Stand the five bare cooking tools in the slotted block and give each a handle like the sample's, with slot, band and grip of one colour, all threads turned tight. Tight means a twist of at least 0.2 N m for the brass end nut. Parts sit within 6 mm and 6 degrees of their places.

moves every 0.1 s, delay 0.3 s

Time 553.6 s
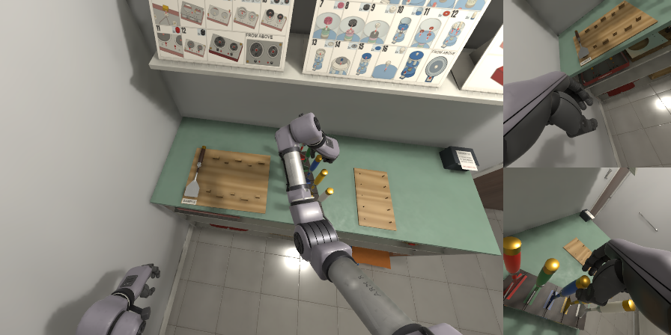C565 R567666341500600500600500503036t515521625i523572625m505572626r489541566l473538560e543636260 L417697230503598479508479403026t515474624i522432626m505432626r489460566l473462559e416624137

R501493492500469500500
R501492493500469500500
R501492493500468500500
R501492493500468500500
R501493493500468500500
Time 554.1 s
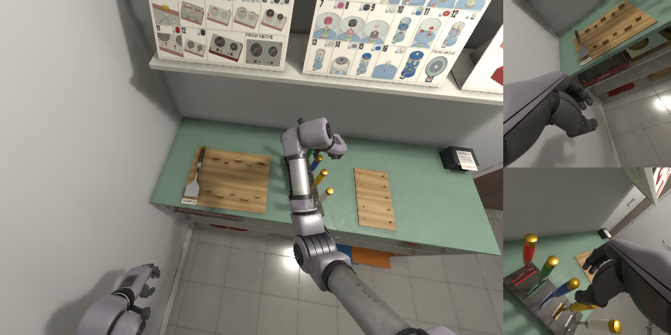C565 R567659338500600500591500542043t515518625i523576625m505576626r489541566l473538560e543641252 L417697230503598479508479403026t515474624i522432626m505432626r489460566l473462559e416624137

R501493493500468500500
R501493493500468500500
R501493493500468500500
R501495493500468500500
R501497493499468501500
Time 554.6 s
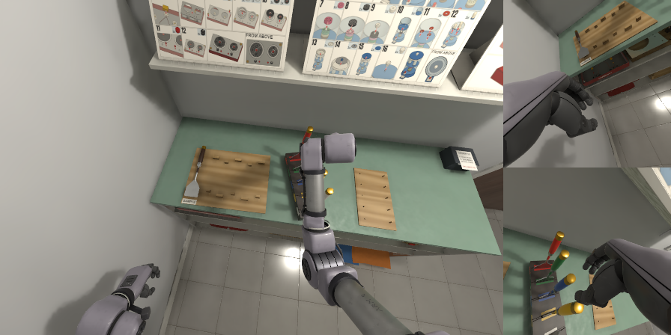C565 R568655334500600500552500586043t515518625i523576625m505576626r489541566l473538560e550647244 L417697230503598479508479403026t515474624i522432626m505432626r489460566l473462559e416624137

R502500493499468501500
R502502493500469501500
R501505492500468501500
R501507493499469501500
R502508494499468501500
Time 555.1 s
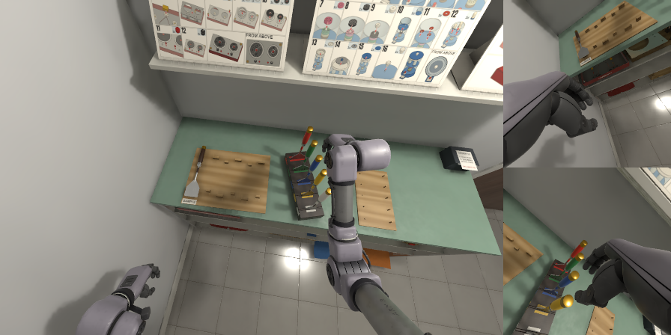C565 R568652331501600500495500600043t515518625i523576625m505576626r489541566l473538560e568649240 L417696230503598479508479403026t515474624i522432626m505432626r489460566l473462559e416624137

R502508494500468501500
R502507493500469501500
R501508493499468501500
R502508494499469501500
R502507494499469500500
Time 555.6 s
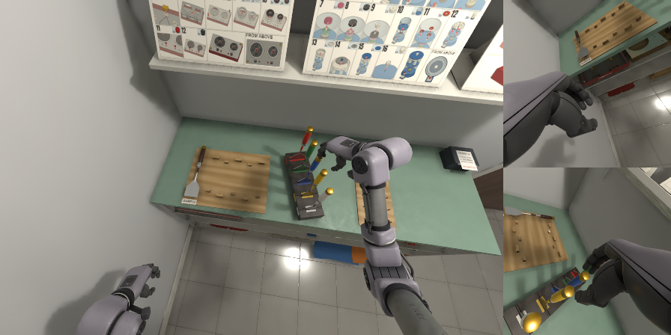C565 R569656327501600501441500580043t515518625i523576625m505576626r489541566l473538560e591645238 L417697230503598479508479403026t515474624i522432626m505432626r489460566l473462559e416624137

R502507493499469500500
R501508494500471501500
R501510496500480501500
R501511498499488500500
R500512499
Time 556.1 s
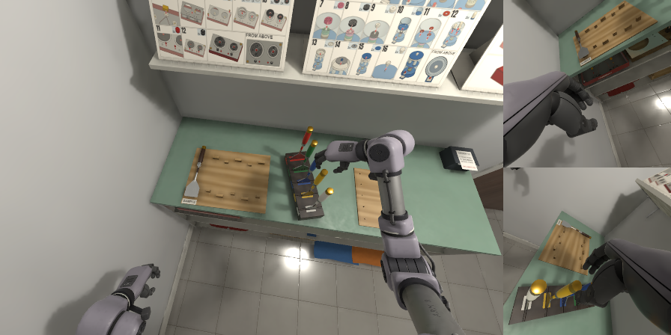C565 R569659323501600500406501534043t515518625i523576625m505576626r489541566l473538560e598639243 L417697230503598479508479403026t515474624i522432626m505432626r489460566l473462559e416624137

R501513500
R501514499500500500500
R500512500
R500508501
R500506500
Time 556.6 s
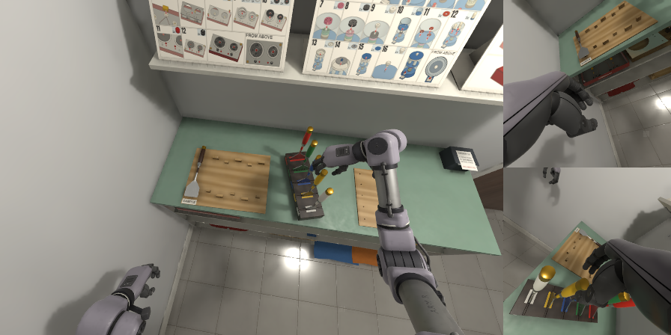C565 R570665322500600500401500513043t515518625i523576625m505576626r489541566l473538560e596639245 L417697230503598479508479403026t515474624i522432626m505432626r489460566l473462559e416624137

hold
R500501500
hold
hold
hold
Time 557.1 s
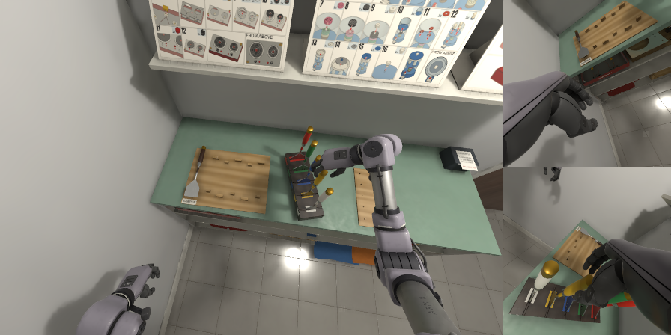C565 R570670322500600500401500513043t515518625i523576625m505576626r489541566l473538560e595640244 L417697230503598479508479403026t515474624i522432626m505432626r489460566l473462559e416624137

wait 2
R500499503t500506500i500497500m500496500
R500499505t500509500i499493500m500492500
Rt500512500i499490500m500489500
R500500501t500506500i499490500m500494500
Rt500505500i500495500m500494500
Rt500501499i500499500m500499499
Rt501506499i500499500m500496499l500500499
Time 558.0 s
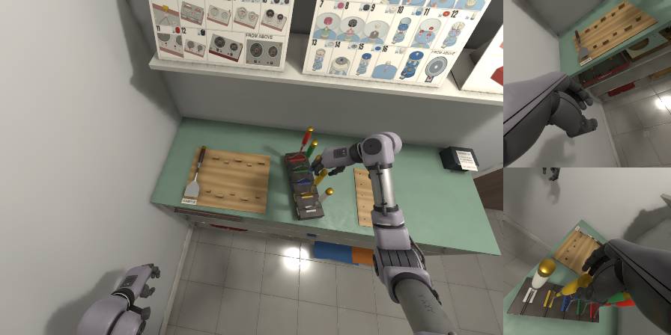C565 R570669323500600500401500513029t515526625i523570625m505569626r489541566l473538560e594640245 L417697230503598479508479403026t515474624i522432626m505432626r489460566l473462559e416624137

Rt501510497i500497499m500495498r500500497l500500497
R500500499t501512497i500495499m500494498
R500500498t501510497r500500497
R500500497i500496499m500493498r500500497l500500498
R500500497t500508498i500497499m500494498l500500498
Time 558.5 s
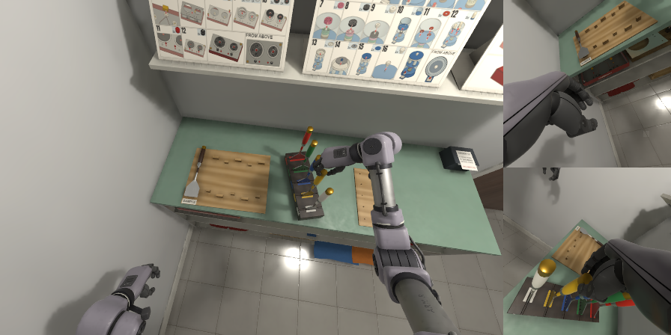C565 R570669323500600500401500513018t515531624i522564625m505564625r489541564l473538558e594640245 L417697230503598479508479403026t515474624i522432626m505432626r489460566l473462559e416624137

R500500497t500506498i500498499m500495498r500500497l500500498
R500500497r500501497l500500498
Rl500501498
Rt500505499i500499500m500497499
Rt500502500m500499500r500499501l500500501
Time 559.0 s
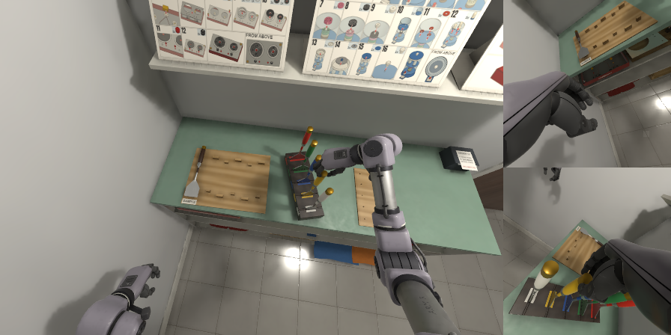C565 R570669322500600500401500513017t515531624i522563625m505564625r489541560l473538555e595640244 L417697230503598479508479403026t515474624i522432626m505432626r489460566l473462559e416624137

Rt500499500i500501500m500501500
hold
Rt500499500i500502500m500501500r500500501
Rm500501500
Rt500497500i500503500m500503500
Rt500493500i501507500m500507500r500500502l500500502
Rr500499504l500499503
Rr500499505l500500504
Rt500498500r500500504l500500503
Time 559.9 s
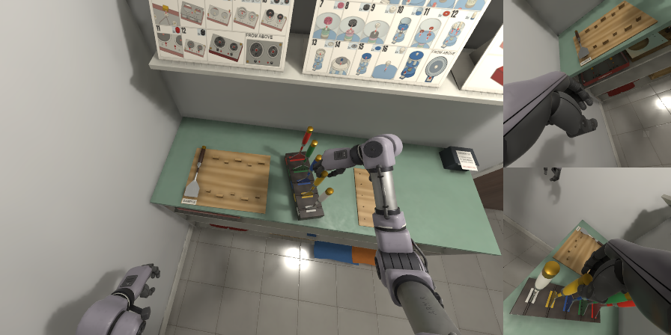C565 R570669322500600500401500513022t515528624i522565625m505566625r489541560l473538555e595640244 L417697230503598479508479403026t515474624i522432626m505432626r489460566l473462559e416624137

hold
hold
hold
R500500504t500504500i500498500m500497500
R500500507t500505500i500495500m500495500
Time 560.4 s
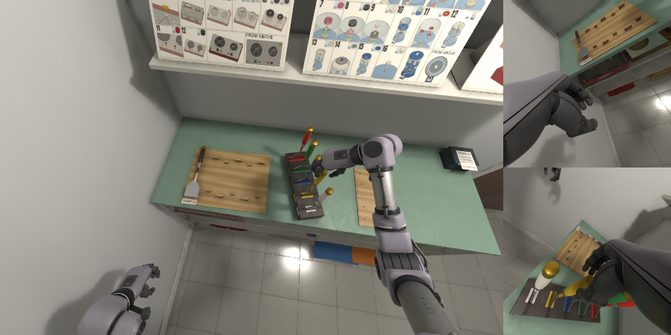C565 R570669322500600500401500513035t515522624i523572625m505572625r489540566l473538559e595640244 L417697230503598479508479403026t515474624i522432626m505432626r489460566l473462559e416624137

Ri499492500
R500499502t500504500i500497500m500495500
R500500500t500504500i500497500m500495500
Ri500498500
Ri500499500m500499499
Rt501506499i500497500m500498499r500500498l500500498
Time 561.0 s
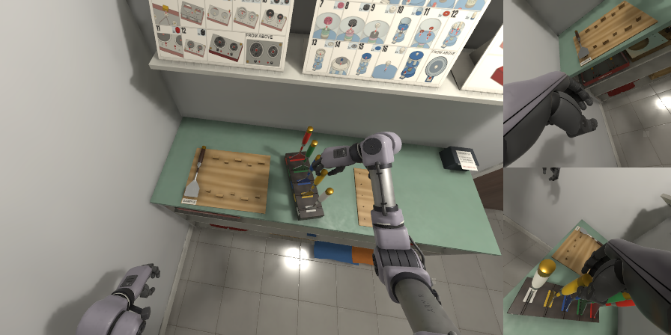C565 R570669323500600500401500513024t515527624i522565625m505567625r489540566l473538559e594640245 L417697230503598479508479403026t515474624i522432626m505432626r489460566l473462559e416624137

Rt501510497i500496499m500496498r500500497
Rl500500497
R500500499t501510497i500495499m500494498r500500497
R500500497t501509498r500500497l500500498
R500500496l500500498
R500500497r500500497l500500498
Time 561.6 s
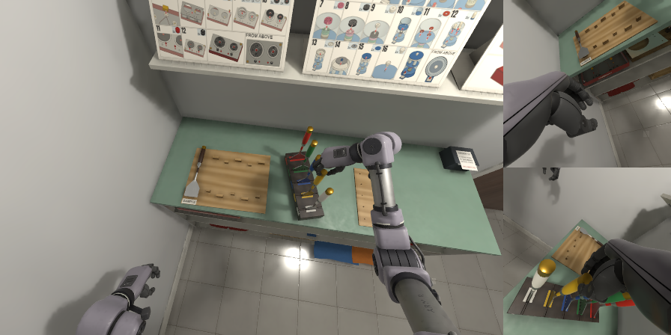C565 R570669323500600500401500513017t515531624i522563625m505564625r489540563l473538557e594640245 L417697230503598479508479403026t515474624i522432626m505432626r489460566l473462559e416624137

R500500498
R500500498m500495499r500501497l500501498
hold
Rt500507498i500497499m500496499
Rt500502499i500499499m500499499r500499501l500499500
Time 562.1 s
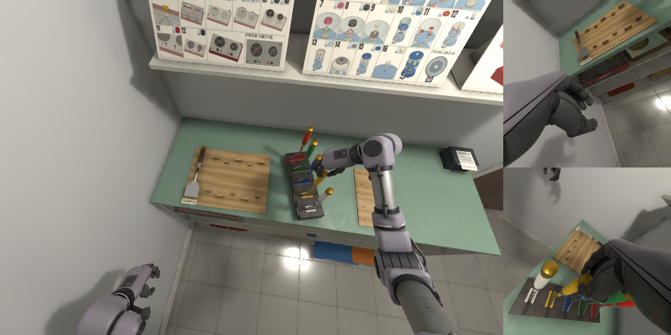C565 R570669322500600500401500513017t515531624i522562625m505563625r489540559l473538554e595640244 L417697230503598479508479403026t515474624i522432626m505432626r489460566l473462559e416624137

Rt500499500i500501500m500500499l500499501
Rm500501500
Ri500501500m500501500
Rt500499500i500501500m500502500
Rt500497500i500503500m500504500
Rt500492500i501507500m500507500r500500503l500500502
Ri501507500r500500505l500500504
Rr500500505l500500504
Ri500503500r500500504l500500504
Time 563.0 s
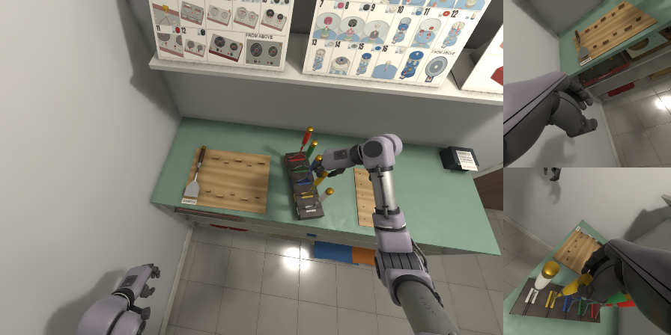C565 R570669322500600500401500513022t515528624i522564625m505566625r489540558l473538554e595640244 L417697230503598479508479403026t515474624i522432626m505432626r489460566l473462559e416624137

Rr500500503
hold
hold
R500500503t500502500m500499500r500500501
R500500506t500506500i500496500m500496500
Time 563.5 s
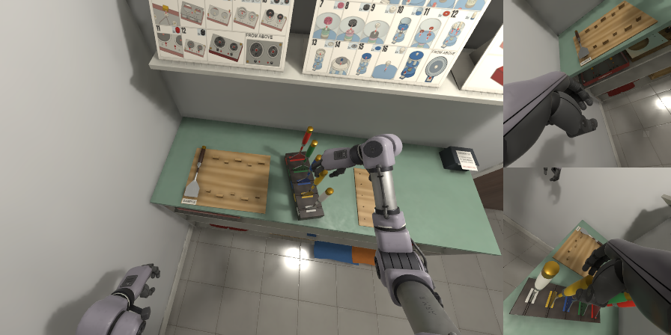C565 R570669322500600500401500513036t515521624i523572625m505572625r489540565l473538559e595640244 L417697230503598479508479403026t515474624i522432626m505432626r489460566l473462559e416624137

R500500506t500509500i499493500m500492500
Rt500504500i499490500m500494500
R500500500t500504500i500497500
Rt500503500i500497500m500496500
Ri500498500
Rt500501499i500500501m500501500
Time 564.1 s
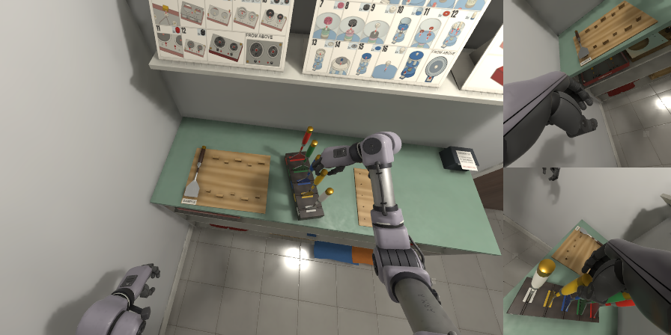C565 R570669324500600500401500513023t515528624i522566625m505565625r489540566l473538559e594640246 L417697230503598479508479403026t515474624i522432626m505432626r489460566l473462559e416624137

Rt501505498i500499499m500499499r500500498l500500499
Rt501510497i500497499m500497498r500500497l500500497
R500500498t501508499i500497499
R500500497t500505499m500497499r500500497
R500500496m500496499r500500497l500500498
R500500496t500505499i500496499l500500498
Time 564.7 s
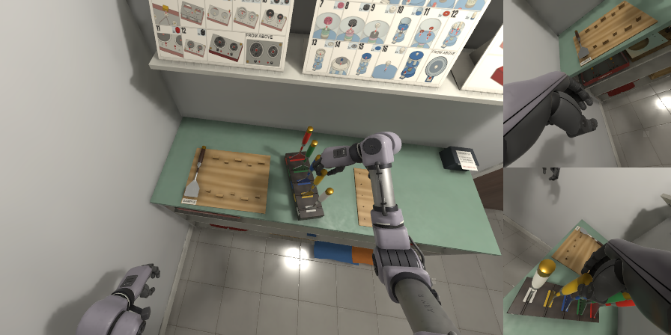C565 R570669323500600500401500513018t515530623i522563625m505564625r489540565l473538558e594640245 L417697230503598479508479403026t515474624i522432626m505432626r489460566l473462559e416624137

R500500496i500497499r500500497l500500498
R501500497t501506499l500501498
R500500498t501507498r500501497l500501498
R500500499
hold
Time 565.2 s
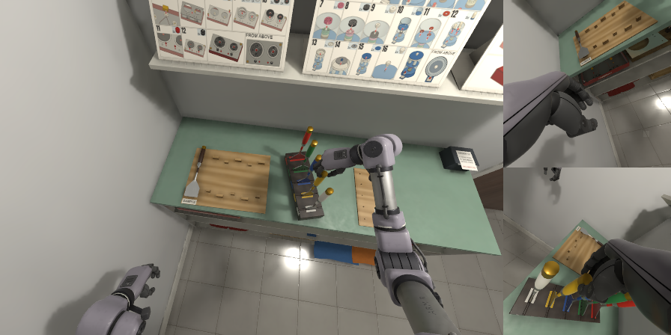C565 R570669322500600500401500513018t515530624i522563625m505563625r489540560l473538555e595640244 L417697230503598479508479403026t515474624i522432626m505432626r489460566l473462559e416624137

Rm500496499r500501499l500501499
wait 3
R500500501
R500500502
hold
R500500501
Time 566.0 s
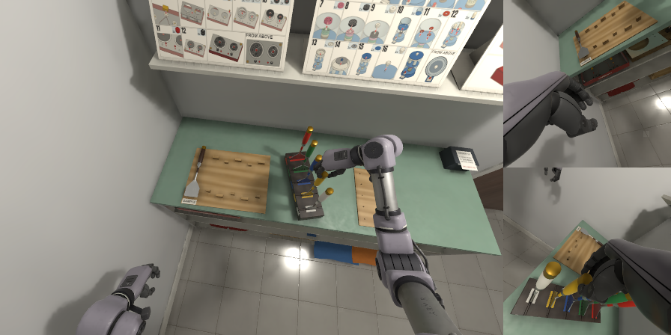C565 R570669321500600500401500513017t515530624i522563625m505563625r488542557l472540552e595640243 L417697230503598479508479403026t515474624i522432626m505432626r489460566l473462559e416624137

R500500501
Rt500505499i500498500m500497499r500501499l500500499
Rt500502500i500499500m500499500r500501500l500500499
Rt500499500i500501500m500501500r500499500l500500501
Rr500499501l500500501
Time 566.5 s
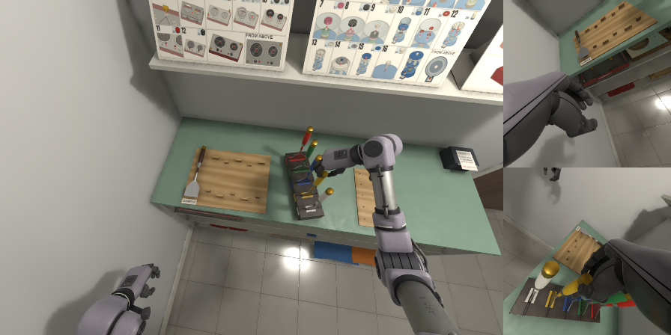C565 R570669322500600500401500513017t515530624i522563625m505563625r488542557l472540552e595640244 L417697230503598479508479403026t515474624i522432626m505432626r489460566l473462559e416624137

Rt500499500i500501500m500501500
Ri500502500m500501500
Rt500499500m500502500
Ri500501500m500501500
Rm500501500
Rt500496500i500504500m500504500r500499503l500499502
Rt500494500i501506500m500506500r500499505l500499504
Ri501506500r500499506l500498505
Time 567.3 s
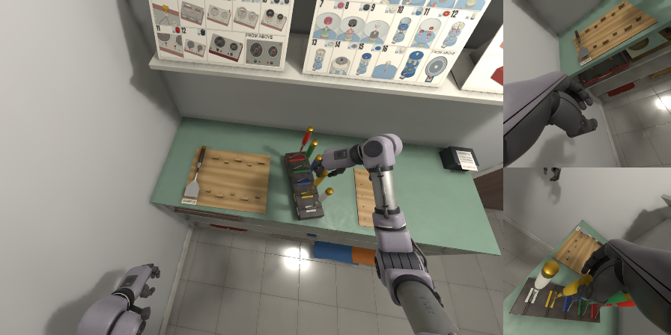C565 R570669322500600500401500513023t515528624i522565625m505566625r488542557l472540552e595640244 L417697230503598479508479403026t515474624i522432626m505432626r489460566l473462559e416624137

Rr500499505l500499504
Rr500500504l500499503
Rl500500502
Rt500499500
hold
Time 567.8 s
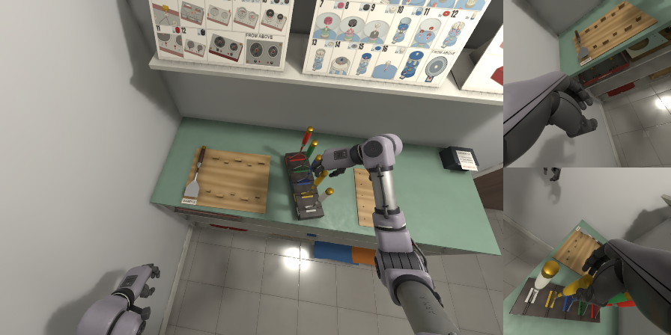C565 R570669322500600500401500513034t515522624i523572625m505572625r489540564l473538558e595640244 L417697230503598479508479403026t515474624i522432626m505432626r489460566l473462559e416624137

hold
R500494500
R500487499
R501479497499503499500
R503474494498507498500
R506475486496516496500
R509478478494524494500
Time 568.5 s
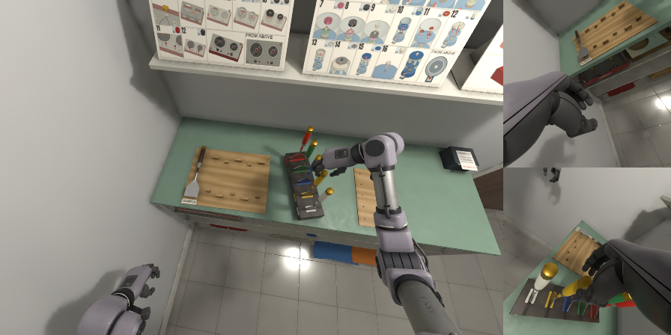C565 R570667322500600500401500513035t515521624i523572625m505572625r489540566l473538559e596639244 L417696230503598479508479403026t515474624i522432626m505432626r489460566l473462559e416624137

R510481473493528494500
R511482473493529494500
R511487472493528494500
R511494470494526494500
R510503467495523495500
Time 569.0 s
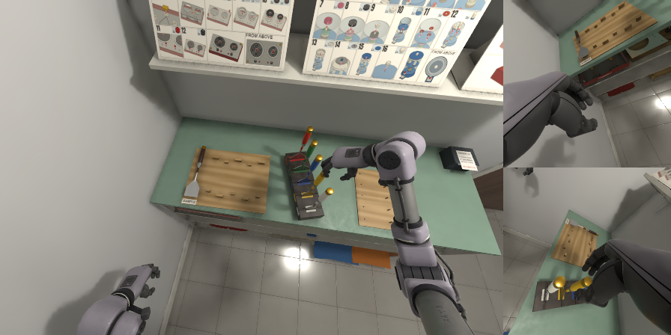C565 R574655313507599491411510544035t515521624i523572625m505572625r489540566l473538559e606637237 L417696230503598479508479403026t515474624i522432626m505432626r489460566l473462559e416624137

R508511466496520497500
R506521463498518498500
R505529462500515499500
R504535460501513499500
R504538460501512499500
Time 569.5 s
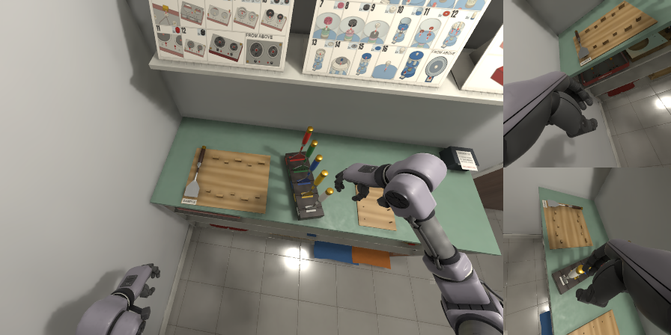C565 R579653296510597478440524577035t515521624i523572625m505572625r489540566l473538559e623628220 L417697230503598479508479403026t515474624i522432626m505432626r489460566l473462559e416624137

R503541459501512500500
R504541458502511500500t500498500i500503500m500503500
R504541458502511499500t500494500i501506500m500506500
R504541458501512499500t500491500i501509500m500509500
R503540460501512499500t500489500i501511500m500510500
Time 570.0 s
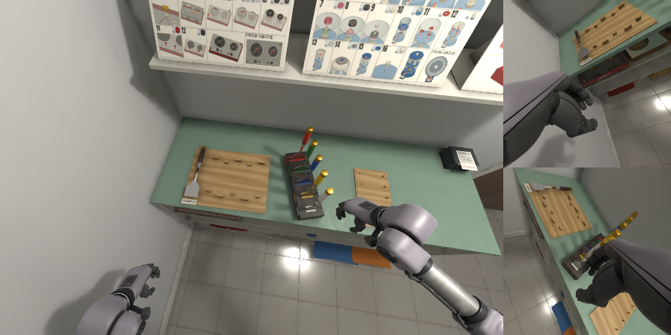C565 R582671275506597477462524589035t515521624i523572625m505572625r489540566l473538559e631617195 L417697230503598479508479403026t515474624i522432626m505432626r489460566l473462559e416624137

R505536463501510499500t500488500i501511500m500511500
R503526473501507499500t501490500i501510500m500510500
R502517483501505499500
R501508492
hold
